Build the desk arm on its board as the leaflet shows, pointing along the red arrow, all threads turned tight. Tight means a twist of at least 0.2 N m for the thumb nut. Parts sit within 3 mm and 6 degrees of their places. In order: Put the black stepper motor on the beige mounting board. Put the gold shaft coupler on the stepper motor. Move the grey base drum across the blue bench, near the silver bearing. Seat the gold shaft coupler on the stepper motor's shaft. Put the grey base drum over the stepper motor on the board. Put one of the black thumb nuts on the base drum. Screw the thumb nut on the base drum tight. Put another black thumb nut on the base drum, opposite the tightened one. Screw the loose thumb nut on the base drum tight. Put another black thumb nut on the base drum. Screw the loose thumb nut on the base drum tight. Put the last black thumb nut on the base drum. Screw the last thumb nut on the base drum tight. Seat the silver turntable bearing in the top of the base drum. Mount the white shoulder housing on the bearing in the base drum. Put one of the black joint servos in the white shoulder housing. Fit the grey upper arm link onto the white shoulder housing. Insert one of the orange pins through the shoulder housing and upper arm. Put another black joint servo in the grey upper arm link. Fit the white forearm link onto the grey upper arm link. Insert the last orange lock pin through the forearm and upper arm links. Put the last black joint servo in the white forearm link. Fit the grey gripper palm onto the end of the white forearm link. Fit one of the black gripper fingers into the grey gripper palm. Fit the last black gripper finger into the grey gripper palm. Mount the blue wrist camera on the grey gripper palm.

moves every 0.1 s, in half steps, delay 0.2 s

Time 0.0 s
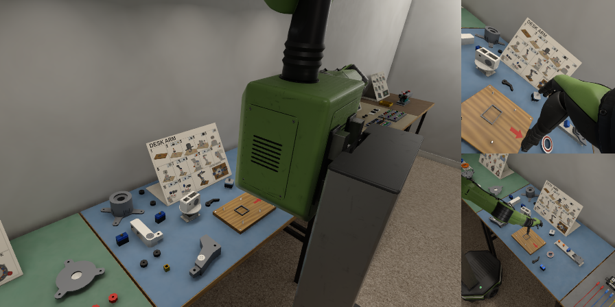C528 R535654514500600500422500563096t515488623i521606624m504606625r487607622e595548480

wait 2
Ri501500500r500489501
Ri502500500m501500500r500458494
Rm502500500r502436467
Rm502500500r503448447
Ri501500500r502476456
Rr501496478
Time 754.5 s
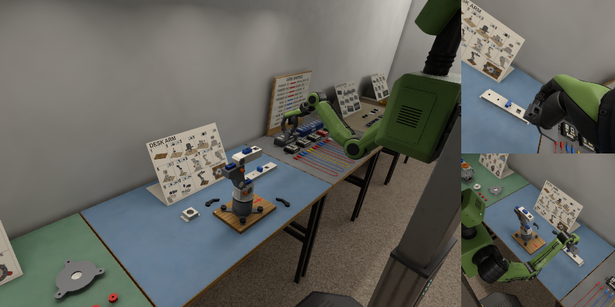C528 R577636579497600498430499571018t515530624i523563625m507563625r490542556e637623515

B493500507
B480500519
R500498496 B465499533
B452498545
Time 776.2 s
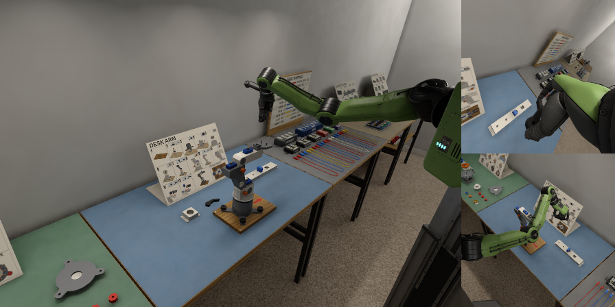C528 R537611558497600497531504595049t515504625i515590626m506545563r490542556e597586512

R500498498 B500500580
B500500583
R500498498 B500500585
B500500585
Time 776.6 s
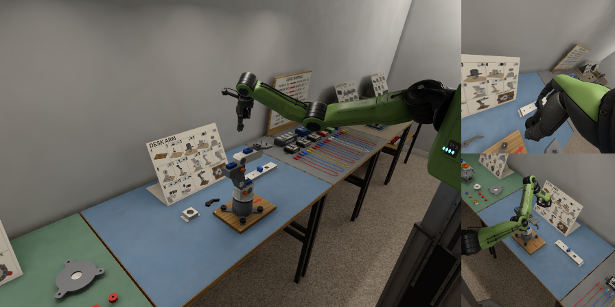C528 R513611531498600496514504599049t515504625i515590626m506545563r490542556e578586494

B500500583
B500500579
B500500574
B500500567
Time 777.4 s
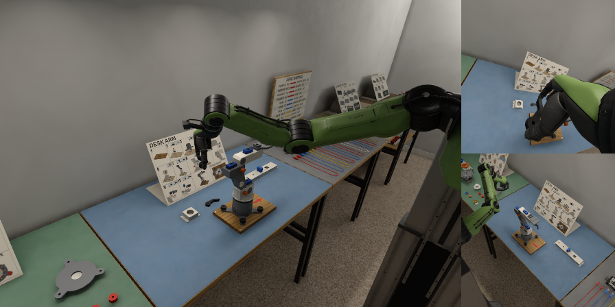C528 R477611447500600496468504595049t515504625i515590626m506545563r490542556e552586447

B500500518
R500498504 B501500508
R500498504 B506500501
B514500499
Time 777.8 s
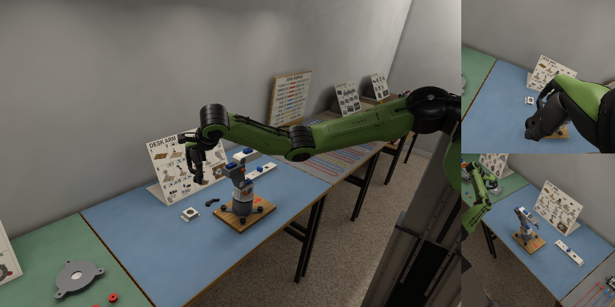C528 R474611429500600496459504591049t515504625i515590626m506545563r490542556e549586436

B524500499
B533500500
B543500500
B551500500
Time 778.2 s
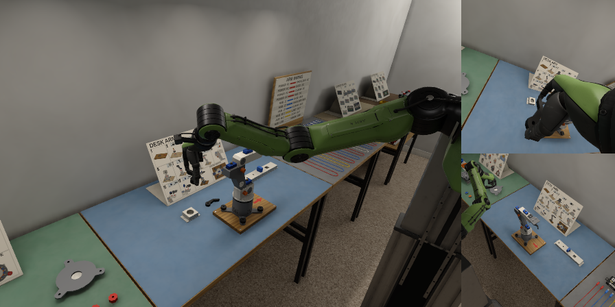C528 R471611426500600496459504591049t515504625i515590626m506545563r490542556e546586432

Rt502518500r500501500 B558500500
B562500500
B567500499
B571500499
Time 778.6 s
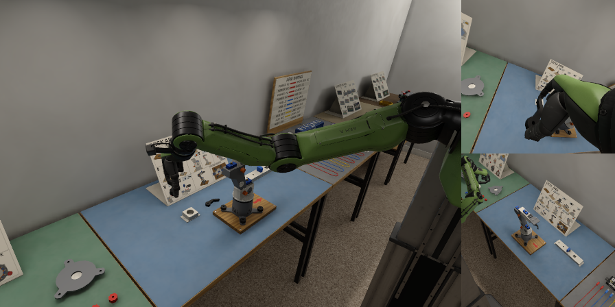C528 R458611410500600496459504591049t515504625i515590626m506545563r490542556e533586417

B573500499
B574500500
R500500500 B573500500
B571500500
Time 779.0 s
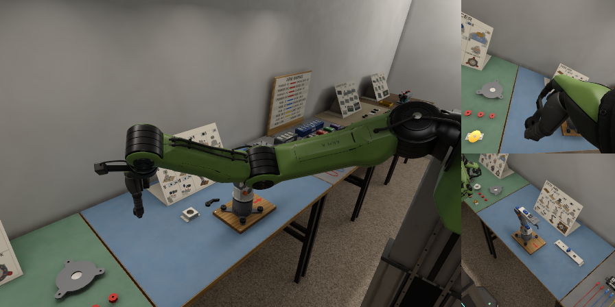C528 R442611392500600496459504591049t516504625i515590626m506545563r490543556e515586395

B567500499
B562500499
B557500499
Rt500518500 B549500500
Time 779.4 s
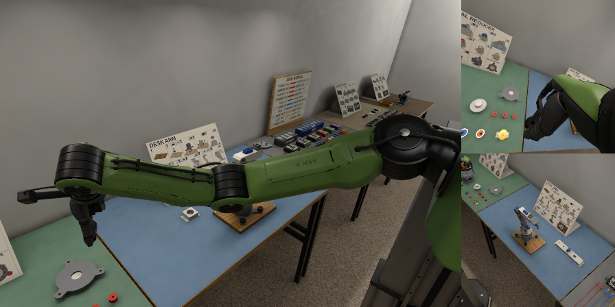C528 R421611366501600496459504591049t516504625i515590626m506545563r490543556e496586373

B541500500
B532500500
B523500500
B513500500
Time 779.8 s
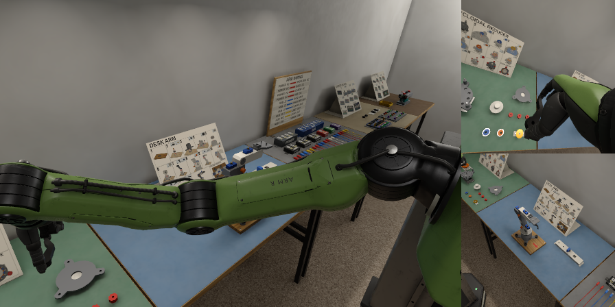C528 R407611350501600496459504591049t516504625i515590626m506545563r490543556e483586357

B504500498
B500500493
B499500484
B500500475
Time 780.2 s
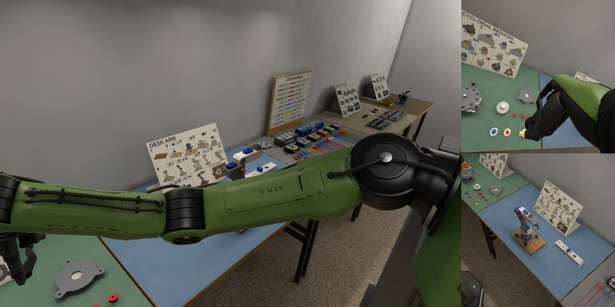C528 R403611345501600496459504591049t515504625i515590626m506545563r490543556e479586352

R498500500 B500500466
R498500502 B500500458
B500500450
B500500443
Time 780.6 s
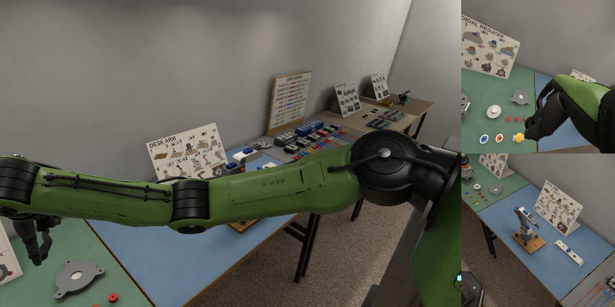C528 R405611358500600496465504594049t515504625i515590626m506545563r490543556e481586360

B500500436
R502500502 B500500430
R502500502500502500500 B500500425
B500500421
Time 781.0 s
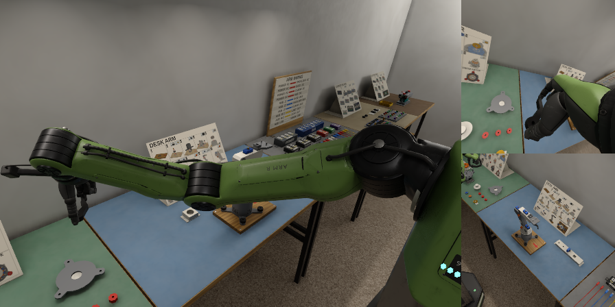C528 R412611389500600496480504598049t515504625i515590626m506545563r490543556e487586378

B500500417
B500500415
B500500413
B500500412
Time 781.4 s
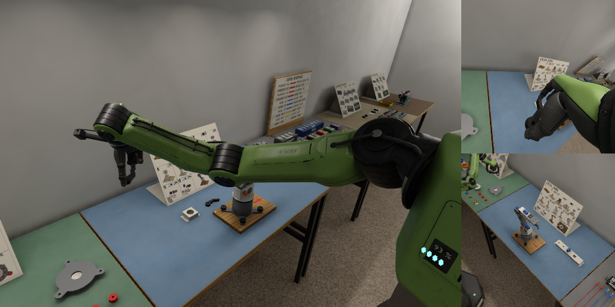C528 R430611429499600496503504600049t515504625i515590626m506545563r490543556e501586402

B500500412
B500500413
B500500415
B500500419
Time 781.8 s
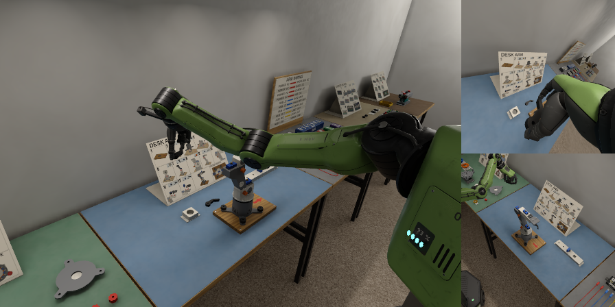C528 R460611468498600497528504596049t515504625i515590626m506545563r490543556e522586425

B500500423
B500500427
Rt499517499 B500500432
B500500439
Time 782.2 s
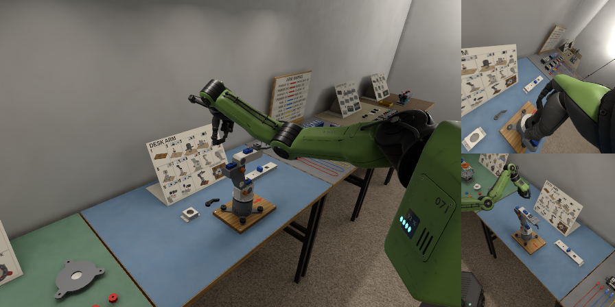C528 R497611497497600497549504587049t515504625i515590626m506545563r490543556e546586440

R498500498 B500500447
B500500454
Rt502518500i501482500 B500500462
B500500470
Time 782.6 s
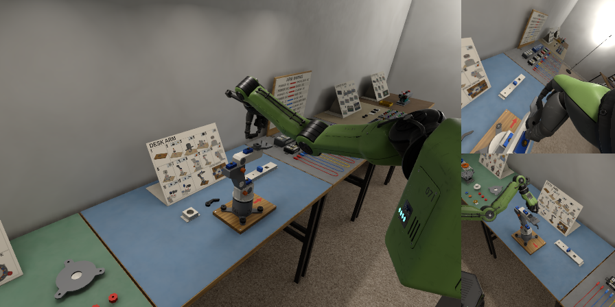C528 R528611513497600498564504577049t514504624i515590626m506545563r490543556e567586448

R498498498 B500500480
B500500489
R496500498500498500500
hold
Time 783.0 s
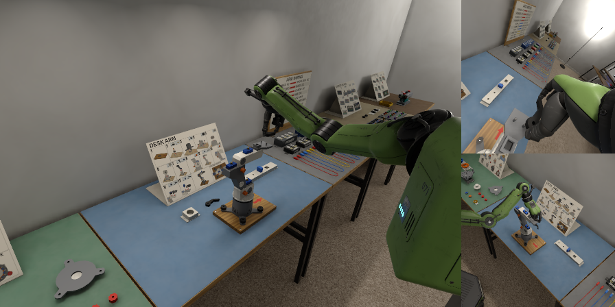C528 R545611518496600498571504571049t515504624i515590626m506545563r490543556e578586451

R498500498
hold
hold
hold
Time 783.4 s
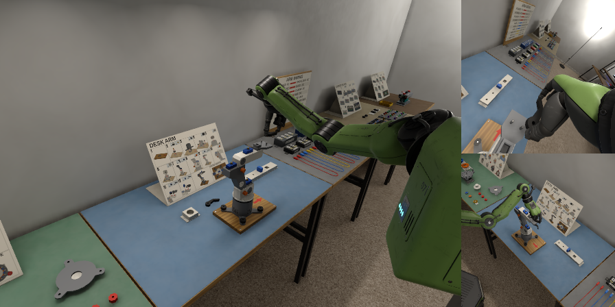C528 R546611519496600498571504571049t515504624i515590626m506545563r490543556e579586451

B506500500
B514500500
B517500500
hold
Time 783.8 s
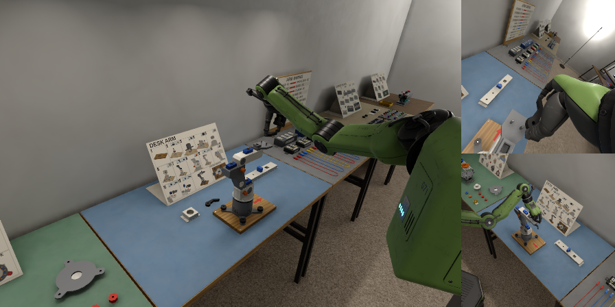C528 R546611519496600498571504571049t515504624i515590626m506545563r490543556e578586451

hold
hold
hold
hold
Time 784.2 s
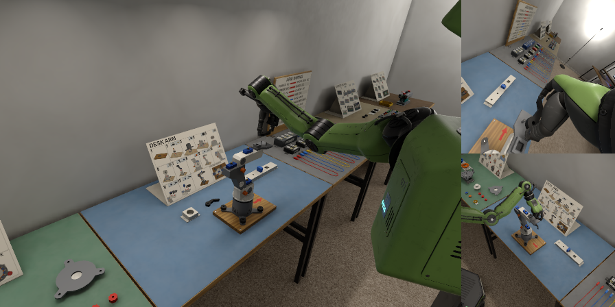C528 R539612521497600498571504571049t515504624i515590626m506545563r490543556e574586452

hold
hold
hold
hold
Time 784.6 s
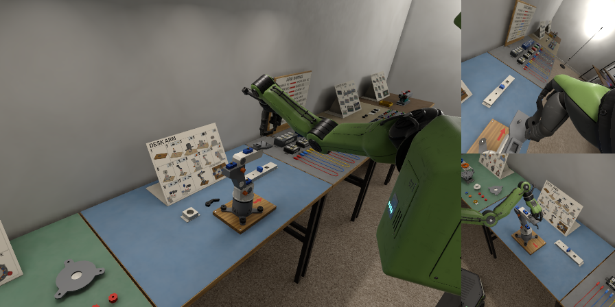C528 R541611520496600498571504571049t515504624i515590626m506545563r490543556e574586452

R514508495498500496500
R520520493497500490500
R516530495
R506528496500502496500
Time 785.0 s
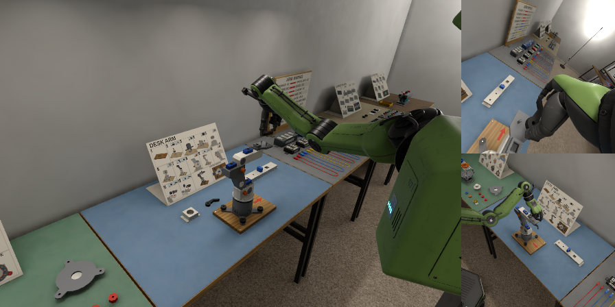C528 R542611520497600498571504571049t515504624i515590626m506545563r490543556e574586452

R502518498
R500506498500500500500
hold
hold
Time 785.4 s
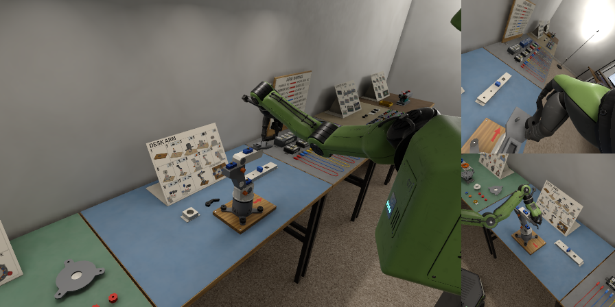C528 R544617519501600497571501570049t515504624i515590626m506545563r490543556e576588451

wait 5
R500500498
hold
hold
hold
R502502500498500500500
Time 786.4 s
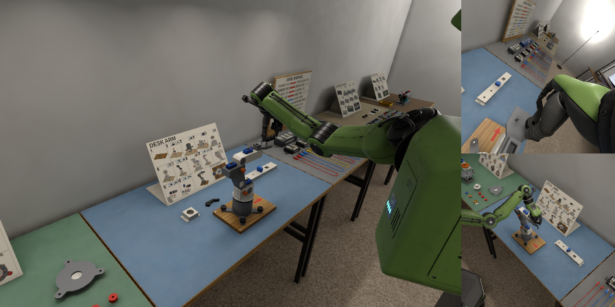C528 R544617519501600497571501570049t515504624i515590626m506545563r490543556e576588451

R504502500
R502502500
R502502500
R500504498t503518500
R500506498500500500500
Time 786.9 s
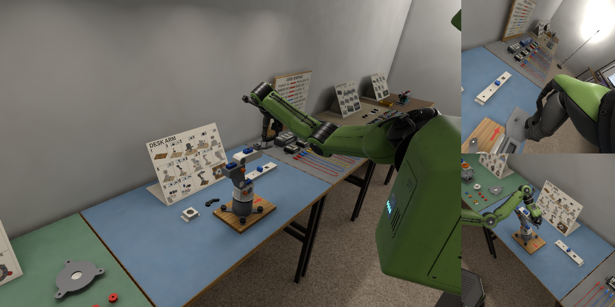C528 R545617519502600496571502570049t515504624i515590626m506545563r490543556e576588451

R500506498
R500506500t500518500
R500506500
R500506498
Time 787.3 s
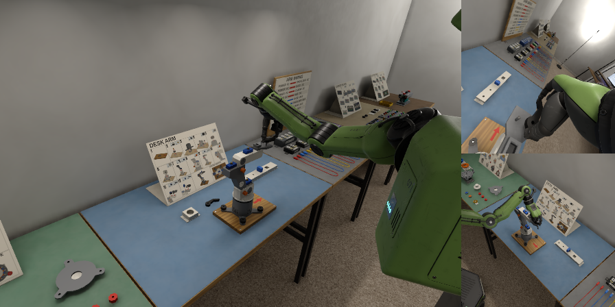C528 R545618519502600496571502570049t517504625i515590626m506545563r490543556e576589451

R500508498
R498508498500500500500
R498510498
R498500500
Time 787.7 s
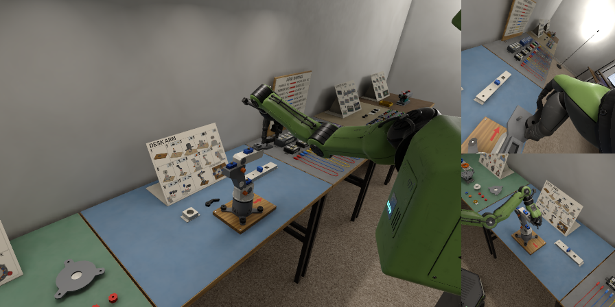C528 R545619519502600496571502570048t515504625i515590626m506545563r490543556e576589451

R498498500
hold
hold
hold
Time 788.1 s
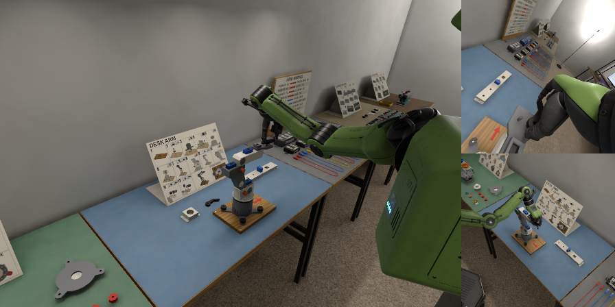C528 R545620519502600495571502570048t515504625i515590626m506545563r490543556e576589451

hold
hold
hold
hold
R500500498
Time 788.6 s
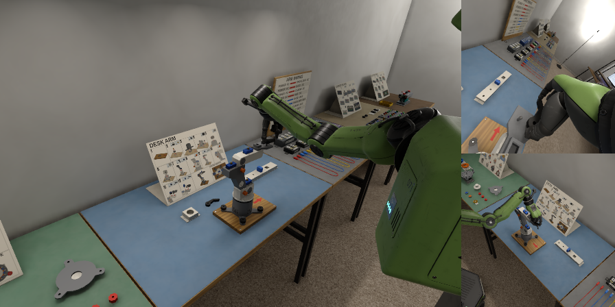C528 R545620519502600496571502570048t515504625i515590626m506545563r490543556e576589451

hold
R500500496
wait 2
R502500498500500500500
hold
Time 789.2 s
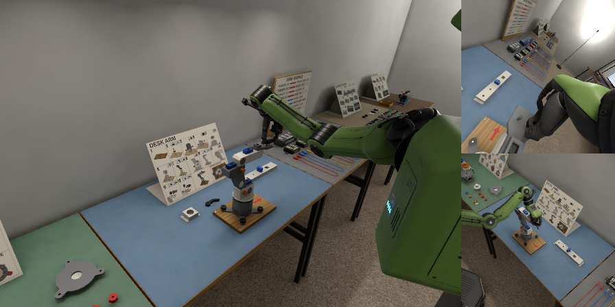C528 R545620519502600496571501570048t515504625i515590626m506545563r490543556e576589451

R500500500
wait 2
R498498500
hold
R498500502
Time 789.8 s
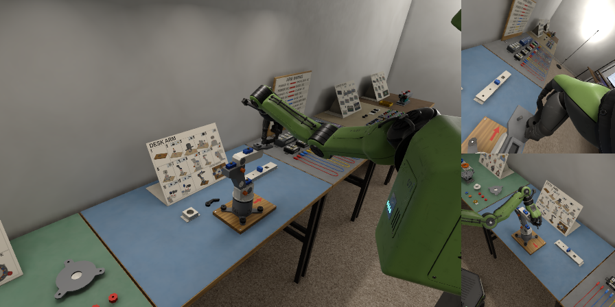C528 R545620519502600496571501570048t515504625i515590626m506545563r490543556e576589451

hold
hold
hold
hold
